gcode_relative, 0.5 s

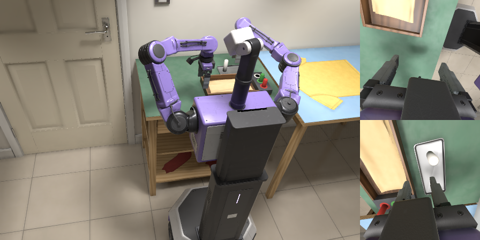R 610 -220 118, -1 0 -100, 100 -2 -1, 45. L 401 38 140, 0 0 -100, -100 3 0, 94. Base. Camera -820 470 1087, 70 -19 -69, -20 -98 6

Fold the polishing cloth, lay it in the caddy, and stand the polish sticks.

T1 G91 G1 X25.3 Y24.3 Z-0.8
